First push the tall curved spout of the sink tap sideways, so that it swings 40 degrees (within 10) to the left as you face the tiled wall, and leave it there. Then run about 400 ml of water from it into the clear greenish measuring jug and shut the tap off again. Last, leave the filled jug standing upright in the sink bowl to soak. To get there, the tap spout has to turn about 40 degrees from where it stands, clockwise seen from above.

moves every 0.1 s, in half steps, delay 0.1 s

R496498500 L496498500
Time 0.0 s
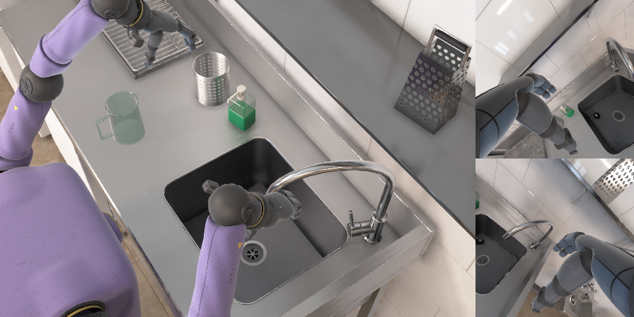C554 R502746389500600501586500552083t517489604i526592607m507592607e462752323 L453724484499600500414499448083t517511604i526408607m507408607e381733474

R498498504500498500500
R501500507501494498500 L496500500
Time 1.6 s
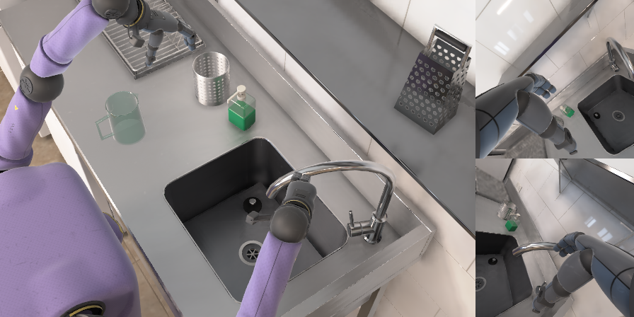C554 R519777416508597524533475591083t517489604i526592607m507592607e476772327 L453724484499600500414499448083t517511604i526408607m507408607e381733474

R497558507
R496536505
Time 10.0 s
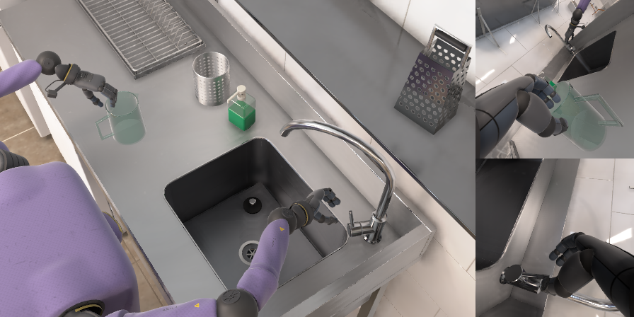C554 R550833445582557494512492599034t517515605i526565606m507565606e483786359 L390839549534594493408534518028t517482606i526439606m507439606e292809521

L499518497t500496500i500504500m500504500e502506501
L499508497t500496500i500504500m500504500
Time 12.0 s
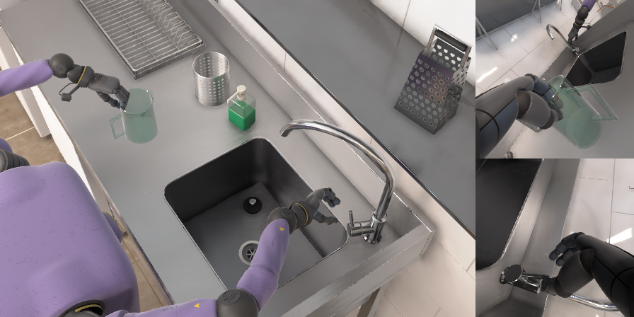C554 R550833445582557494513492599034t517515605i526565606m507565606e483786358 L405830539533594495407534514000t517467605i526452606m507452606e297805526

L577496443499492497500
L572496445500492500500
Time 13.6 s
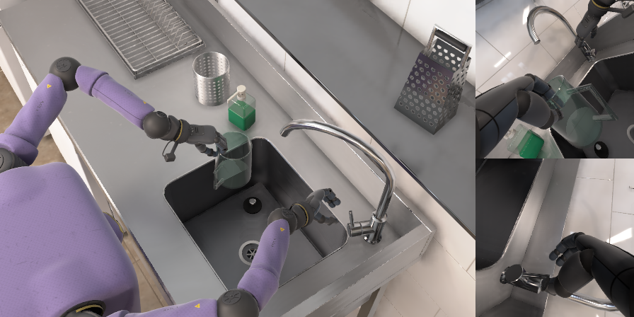C554 R550833444582557494513492599034t517515605i526565606m507565606e483786358 L477833492534594504407534489000t517467605i526452606m507452606e374785530

L571566460500492500500
L561580469500494500500
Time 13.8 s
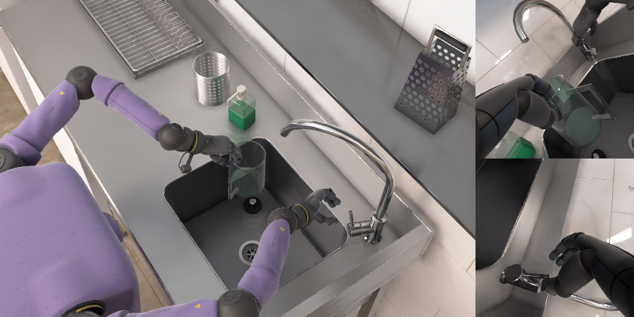C554 R550833444582557494513492599034t517515605i526565606m507565606e483785358 L486839487533594505407533486000t517467605i526452606m507452606e385788525

L550590479500496500500e556560455
L543594484500498500500e547562456
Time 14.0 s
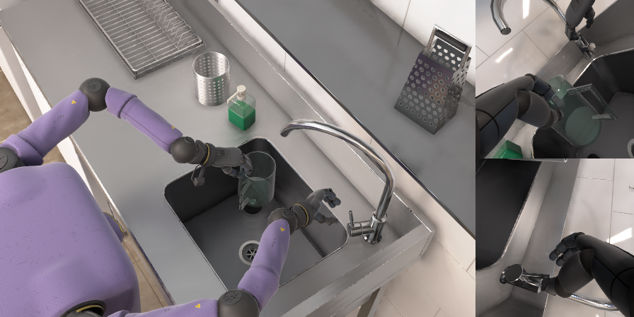C554 R550833444582557494513492599034t517515605i526565606m507565606e483785358 L492848484532595505407533484000t517467605i526452606m507452606e392795520

L536598488500498500500e539568454
L531602490500498500500e534572452
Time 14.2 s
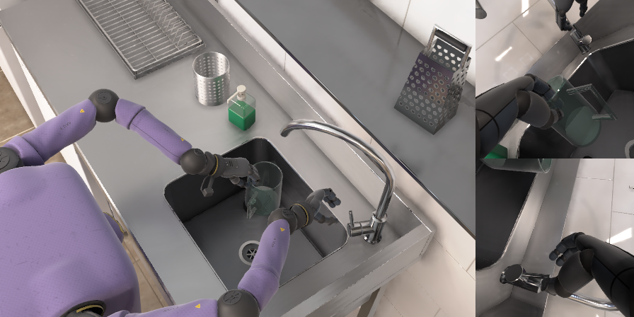C554 R550833444582557494513492599034t517515605i526565606m507565606e483785358 L498862482532595505407532483000t517467605i526452606m507452606e399805512

L525604494e527574451
L520606496e521578450
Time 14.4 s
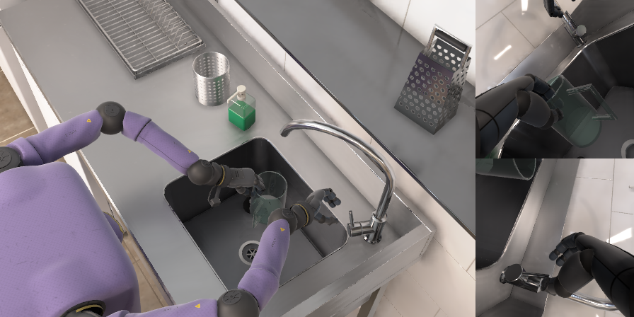C554 R550833444582557494513492599034t517515605i526565606m507565606e483785358 L501871481531595506407532482000t517467605i526452606m507452606e401808510

L515604500e516576446
L511602501
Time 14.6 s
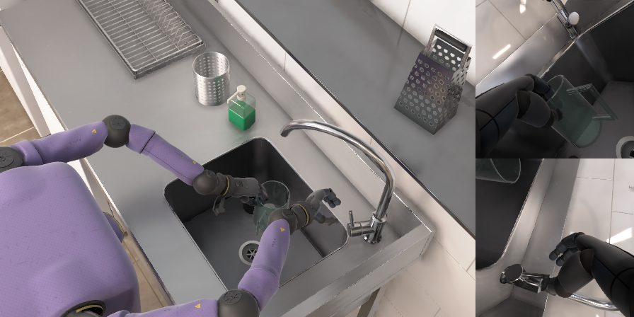C554 R550833444582557494513492599034t517515605i526565606m507565606e483785358 L503883481531595506407532482000t517467605i526452606m507452606e403817505

L506588501
L503570499
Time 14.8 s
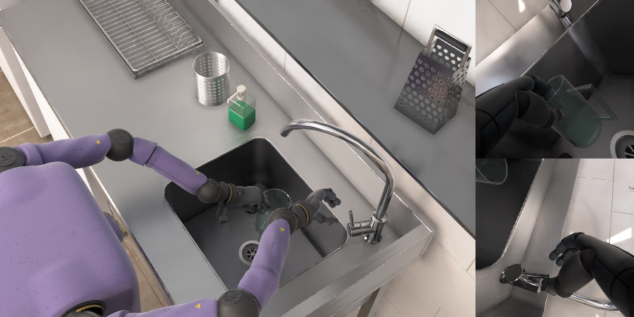C554 R550833444582557494513492599034t517515605i526565606m507565606e483785358 L504894481531595505407532482000t517467605i526452606m507452606e404825499

L499550502
L497534501
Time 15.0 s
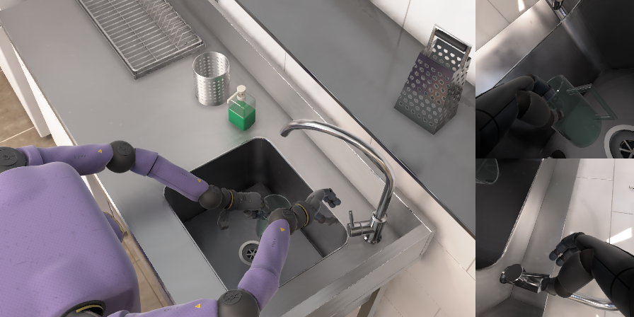C554 R550833444582557494513492599034t517515605i526565606m507565606e483785358 L505902481531595505407532482000t517467605i526452606m507452606e405831493

L497522501
L498518499
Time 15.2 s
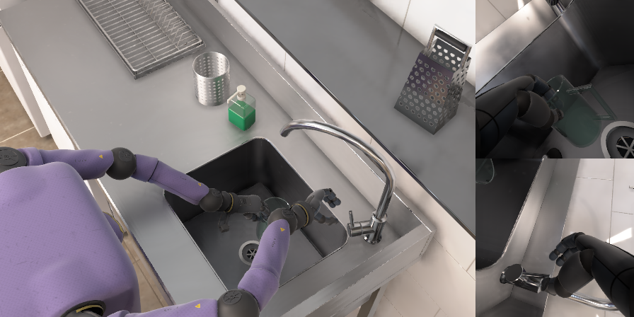C554 R550833444582557494513492599034t517515605i526565606m507565606e483785358 L505905481531595506407532482000t517467605i526452606m507452606e405834489

L496508498t502481492
hold
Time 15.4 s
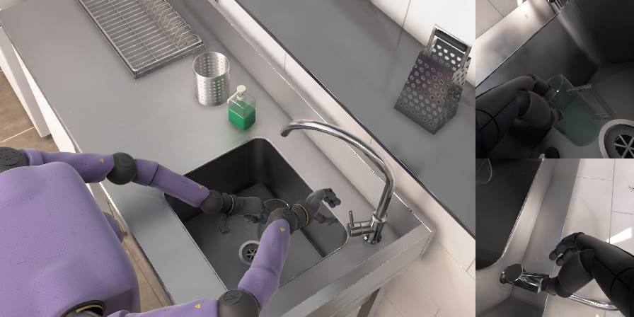C554 R550833444582557494513492599034t517515605i526565606m507565606e483785358 L505908481531595506407532482000t517467605i526452606m507452606e405836486

hold
hold
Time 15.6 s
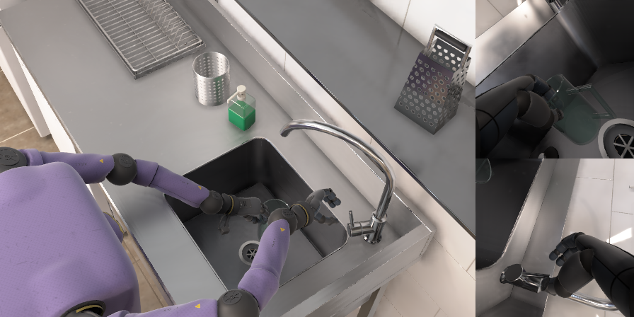C554 R550833444582557494513492599034t517515605i526565606m507565606e483785358 L505907481532595506407532482000t517467605i526452606m507452606e405836486

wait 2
L495496502
L492496503
hold
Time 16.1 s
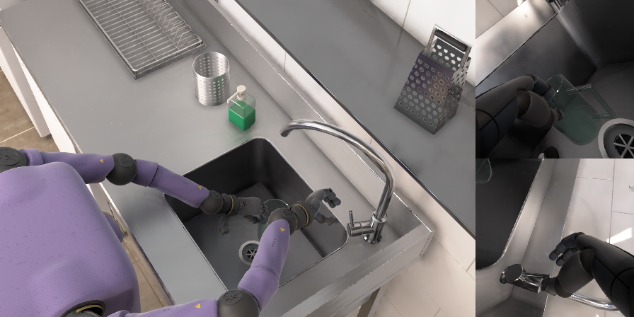C554 R550833444582557494513492599034t517515605i526565606m507565606e483785358 L505907481532595506407532482000t517467605i526452606m507452606e405836486

hold
hold
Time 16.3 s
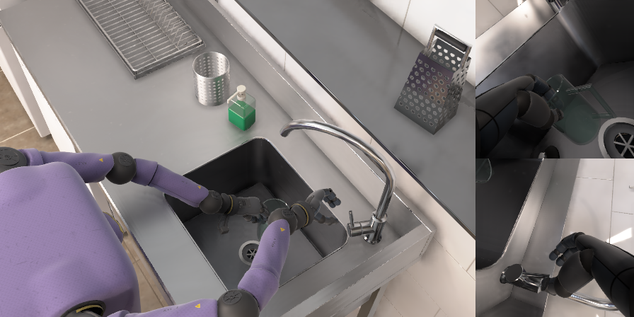C554 R550833444582557494512492599034t517515605i526565606m507565606e483785358 L505908481532595506407532482000t517467605i526452606m507452606e405836487

R503500499t500504500i500496500m500496500 Lt501488496i500509496m500505498
R512504499 Lt500498500i500501500m500501500
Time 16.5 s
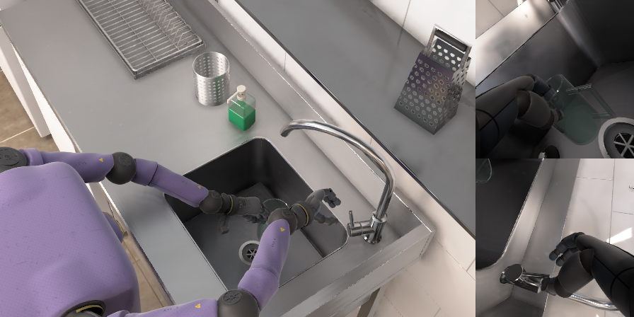C554 R551833444582557494513492599033t517516605i526565606m507565606e483786359 L505907481532595506407532482000t517467605i526452606m507452606e405836487

R523512498i500496500m500496500 L496494500t500502500i500498500m500498500
R534518498t500504500i500496500m500496500 L496492500t500503500i500496500m500496500e498506499
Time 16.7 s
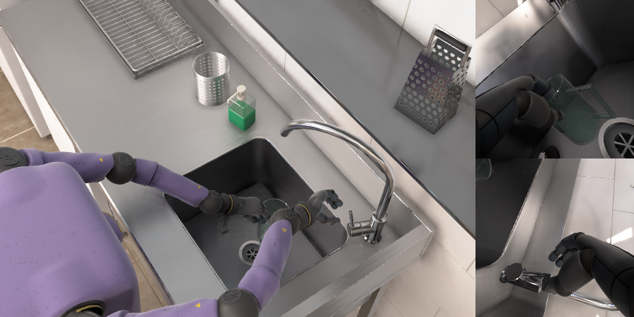C554 R553835444582557494513492599027t517519605i526561606m507561606e483787360 L505907481532595506407532482002t517468606i526451606m507451606e405836487

R537522497i500496500m500496500 L497484501t500508500i500492500m500492500e496504505
R534518498i500496500m500496500 L496474500t500520500i500481500m500484500e497496516
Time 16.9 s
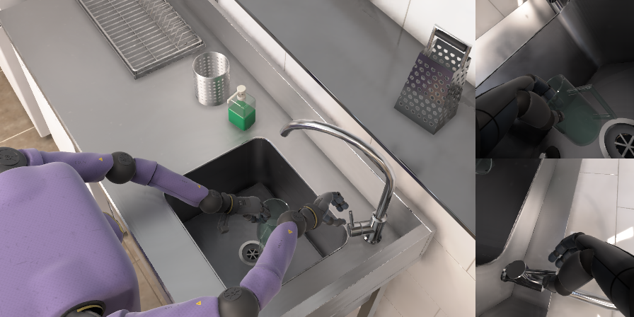C554 R557837444582557494513492599024t517520605i526560606m507560606e483788361 L505907481532595506407532482005t517470606i526449606m507449606e404836487

R526514497t500503500i500496500m500496500 L494454499i500484500m500484500e497482534
R516506499501500498500i500496500m500496500 L493436501t500512500
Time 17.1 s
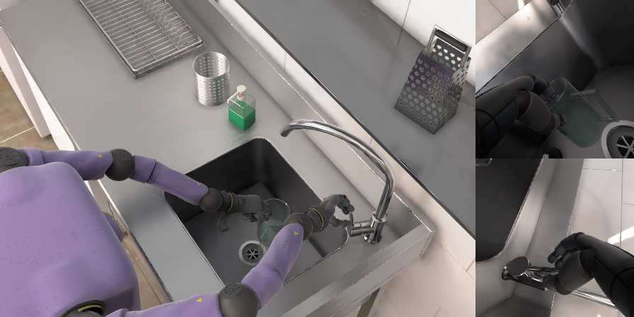C554 R561840444582557494513492599020t517522605i526557606m507557606e483791365 L505902481532595506407532482032t517483606i526436607m507436607e403835492

R505502498t500503500i500496500m500496500 L483420503499500502500
R498498499t500503500i500496500m500496500 L469410505
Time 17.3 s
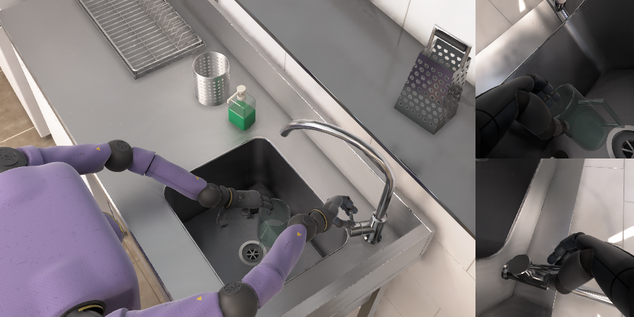C554 R562840444582557494513492599017t517523605i526555606m507555606e483792365 L504896482532595506407532482039t517487606i526433606m507433606e403833495

Rt500503500i500496500m500496500 L454408509500500504500e476442570
Rt500503500i500496500m500496500 L444412511499500506500e471440568
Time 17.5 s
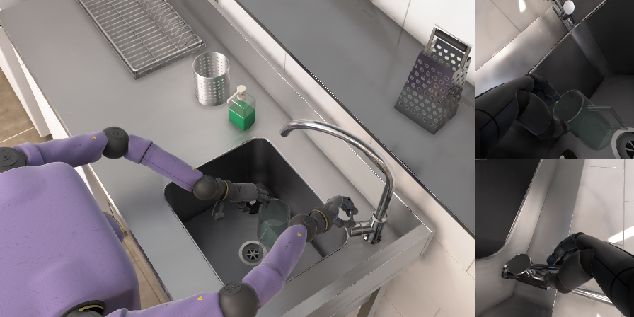C554 R562840444582557494513492599012t517525605i526552606m507552606e483792365 L499884483530595506407531482040t516488606i526432606m507432606e399824507

Rt500504500i500496500m500496500 L440414510e467444562
Ri500501500m500495500 L440416510498500504500
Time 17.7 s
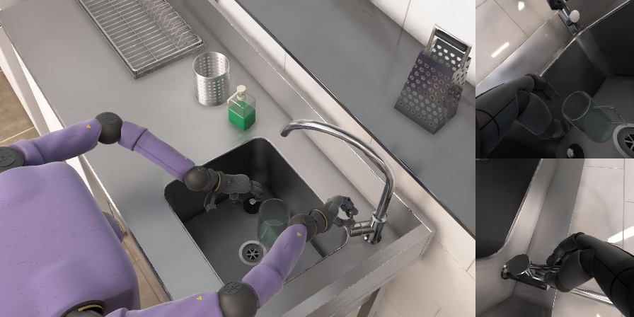C554 R562840444582557495513491599009t517526605i526551606m507551606e483792365 L494877484529596506406529482040t516488606i526432606m507432606e397821511

Rt500504500m500495500 L442416511499500506500
Rt499504500m500495500 L444418511499500506500
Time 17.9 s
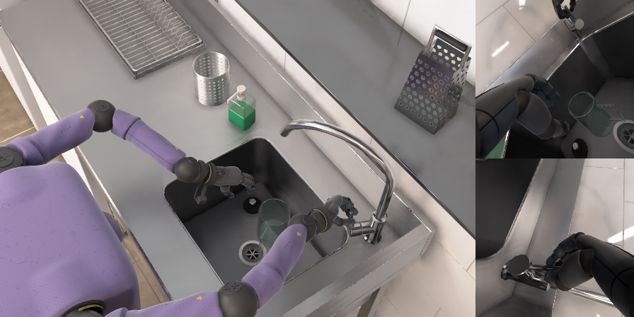C554 R562840444582557495512491599006t517528605i526550607m507550607e483792365 L488868485527596505406528481040t516488606i526432606m507432606e392815517

L449428509e467452533
Rt500499500 L457440507498500504500
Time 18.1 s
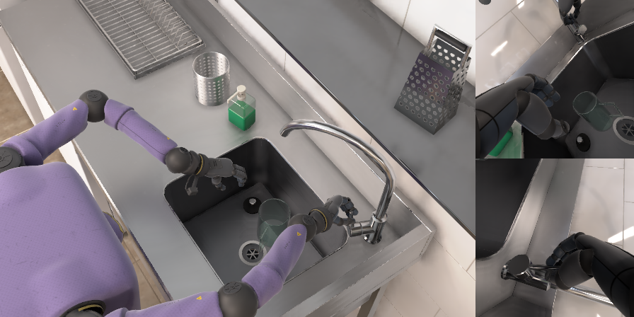C554 R562840444582557494513491599005t517529606i526550607m507550607e483792365 L482859487526597505405526481040t516488606i526432606m507432606e388810522

Rt500498500m500494500 L471458504
Rt500504499i500496498m500497499 L483474503
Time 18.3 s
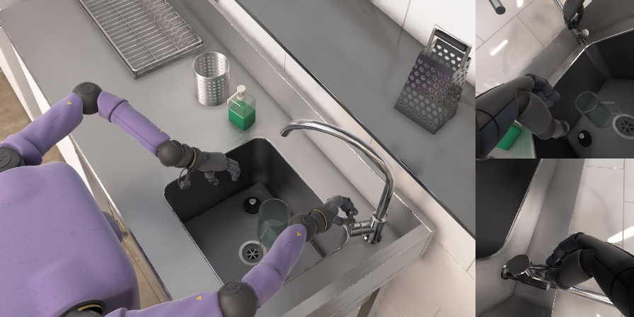C554 R562840444582557494513491599006t517529606i526550607m507550607e483792365 L478854487525597505405525481040t516488606i526432606m507432606e385805525

Rt501511497i500492497m500495498 L491488500
Rt501515495i500490495m500494497
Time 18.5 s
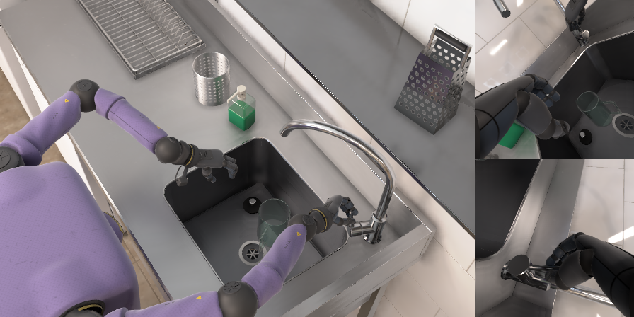C554 R562840444582557494513492599004t517530605i526549607m507549607e483792366 L476852488524597505405525481040t516488606i526432606m507432606e383803527

hold
Rt502514495i500490495
Rt503515495i500489495m500494498 L498496499
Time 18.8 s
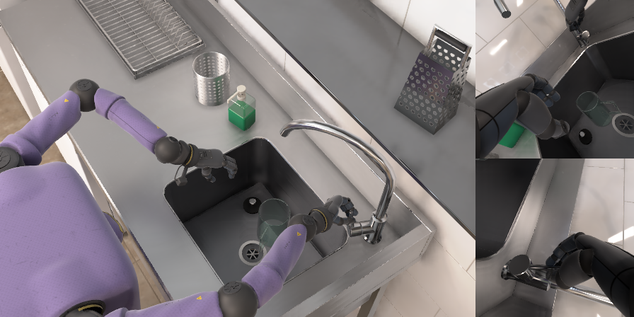C554 R562840444582557495513491599002t516531605i526549606m507549606e483792365 L476852488524597505405525481040t516488606i526432606m507432606e383803527

hold
hold
R495498497 L498498499
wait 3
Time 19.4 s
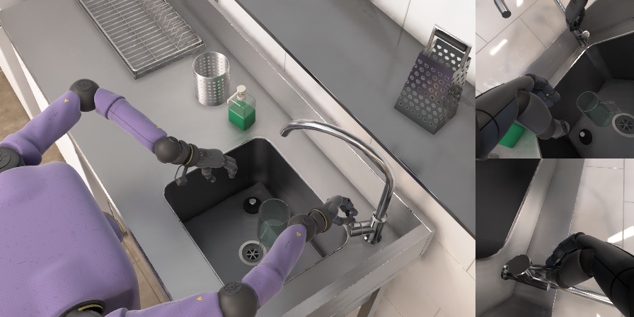C554 R562840444582557495513491599002t516531605i526549607m507549606e483792365 L477852488524597505405525481040t516488606i526432606m507432606e383803527

R495498502496500500500
R495498506492500498500
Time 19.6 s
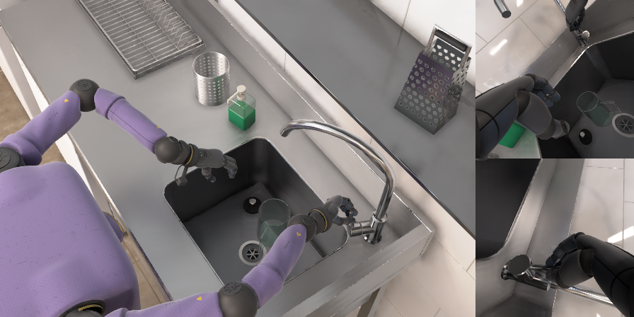C554 R562840444582557494513492599002t516531605i526548606m507548606e483792366 L477852488524597505405525481040t516488606i526432606m507432606e383803527

R494502517486500498500e492504540
R492506527479500497500e488508554
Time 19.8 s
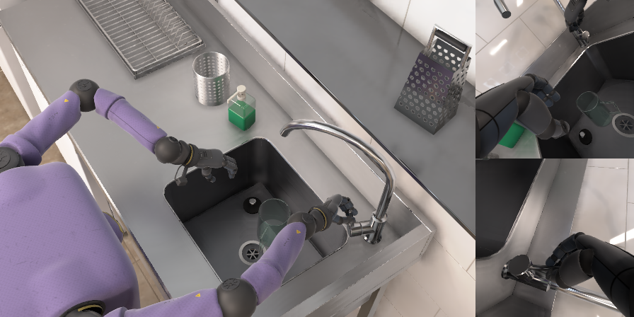C554 R562840445582556492513495599002t516531605i526548606m507548606e483791367 L477852488524597505405525481040t516488606i526432606m507432606e383803527

R491510533475500497500e482516562
R492512532475500497500e479522563
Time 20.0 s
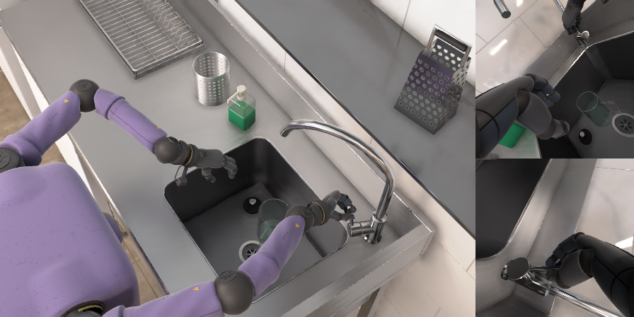C554 R562842449583554486513506599001t515531605i526547606m507547606e481793375 L477852488524597505405525481040t516488606i526432606m507432606e383803527

R492514527476500495500e479530559
R490516526478498496500t505516494i500492496m500496498e478538556
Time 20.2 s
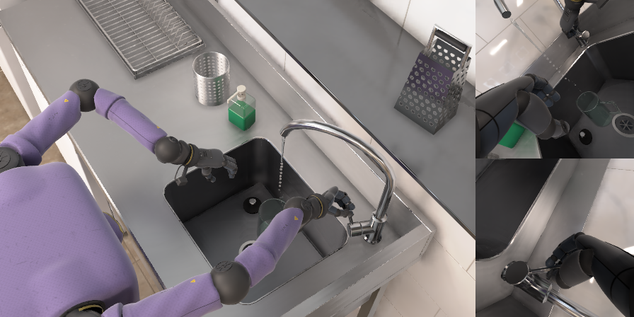C554 R562843451584552482513513598000t514531605i526547606m507547606e480793378 L477852488524597505405525481040t516488606i526432606m507432606e383803527

R490516522481498498500
R491514515486500498500
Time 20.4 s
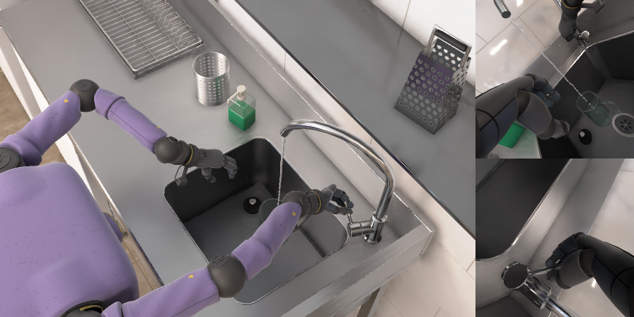C554 R561845453584549478513521597000t514531605i526547606m507547606e478797384 L477852488524597505405525481040t516488606i526432606m507432606e383803527

R490508511t507516494
hold
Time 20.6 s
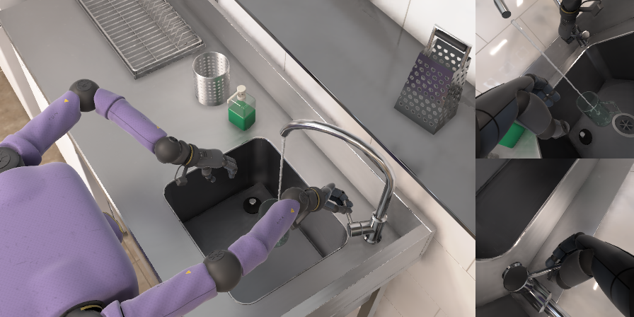C554 R561846454585547475514526596000t513531605i526546606m507546606e476799388 L477852488524597505405525481040t516488606i526432606m507432606e383803527

R490500502502498501500
R490500502t509516494
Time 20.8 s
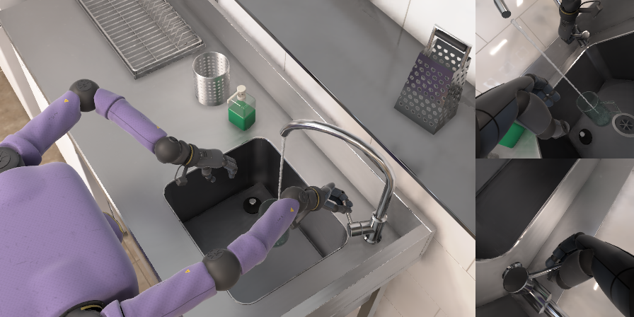C554 R561846454585547475514526595000t513531605i526547606m507547606e475800389 L477852488524597505405525481040t516488606i526432606m507432606e383803527

hold
hold
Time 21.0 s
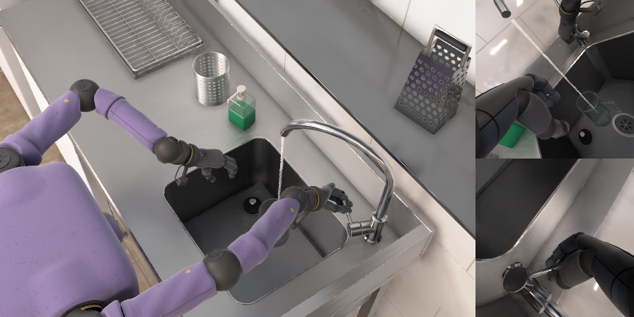C554 R561846454585547475514526595000t513531605i526547606m507547606e475800389 L477852488524597505405525481040t516488606i526432606m507432606e383803527

hold
R489500504
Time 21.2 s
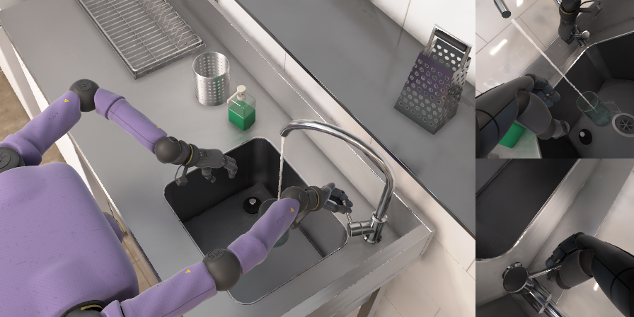C554 R561846454585547475514526595000t514531605i526547606m507547606e475800389 L477852488524597505405525481040t516488606i526432606m507432606e383803527

L501498498
Rt510516494
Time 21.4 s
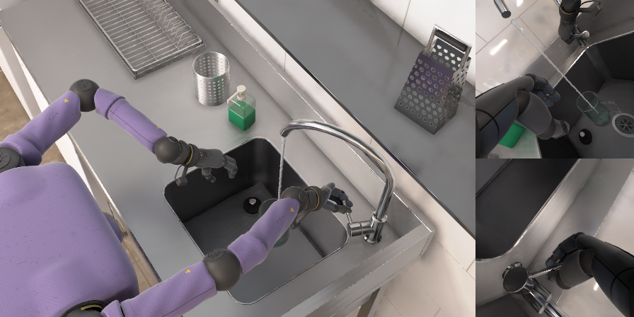C554 R561846454585547475514526595000t514531605i526547606m507547606e475800389 L477852488524597505405525481040t516488606i526432606m507432606e383803527

L498498499
hold
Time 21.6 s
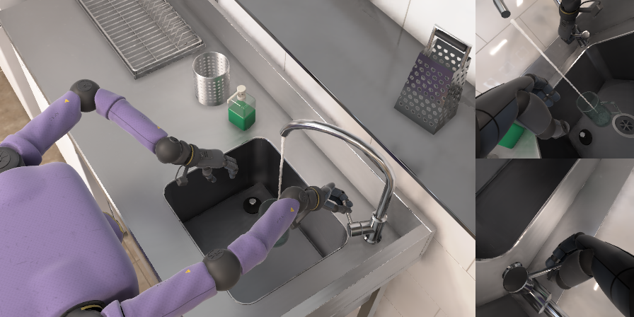C554 R561846454585547475514526595000t514531605i526547606m507547606e475800389 L477852487524597505405525481040t516488606i526432606m507432606e383803526

hold
hold
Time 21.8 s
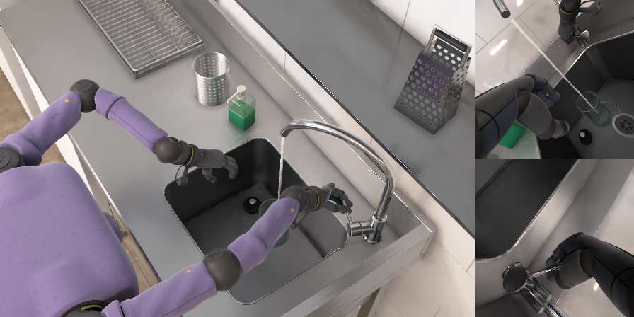C554 R561846454585547475514526595000t514531605i526547606m507547606e475800389 L477852488524597505405525481040t516488606i526432606m507432606e383803526

hold
hold
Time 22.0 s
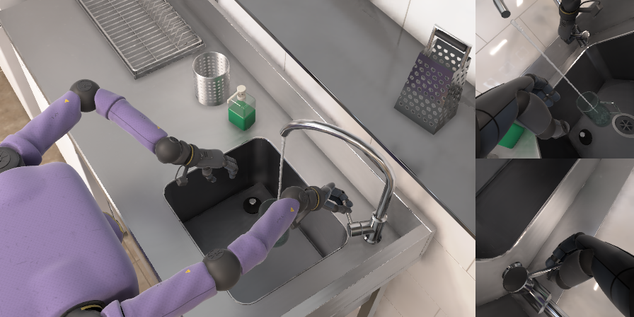C554 R561846454585547475514526595000t514531605i526547606m507547606e475800389 L477852487524597505405525481040t516488606i526432606m507432606e383803526

Rt511517494i500493497
hold
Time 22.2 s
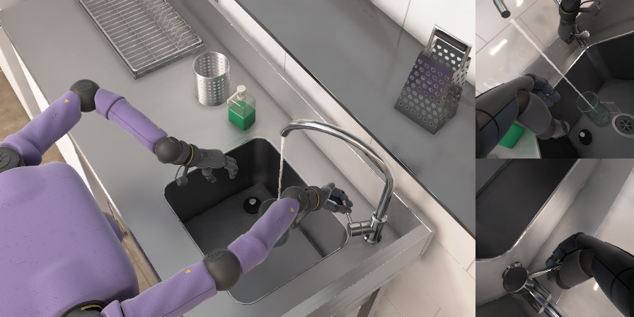C554 R561846454585547475514526595000t514531605i526547606m507547606e475800389 L477852487524597505405525481040t516488606i526432606m507432606e383803526

hold
hold
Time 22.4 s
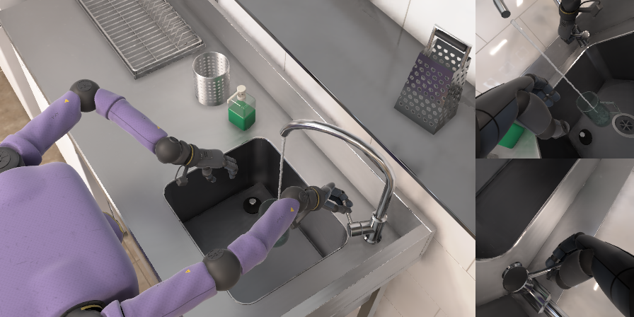C554 R561846454585547475514526595000t515531605i526547606m507547606e475800389 L477852488524597505405525481040t516488606i526432606m507432606e383803526

hold
hold
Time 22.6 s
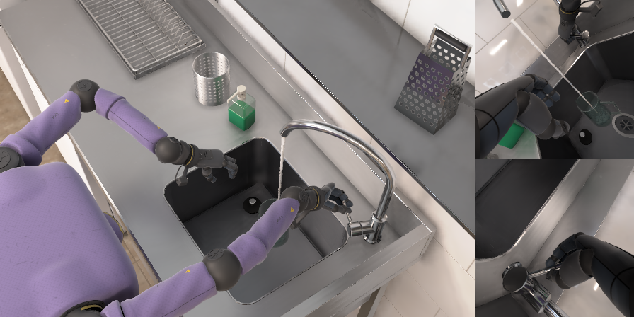C554 R561846454585547475514526595000t515531605i526547606m507547606e475800389 L477852488524597505405525481040t516488606i526432606m507432606e383803526

hold
hold
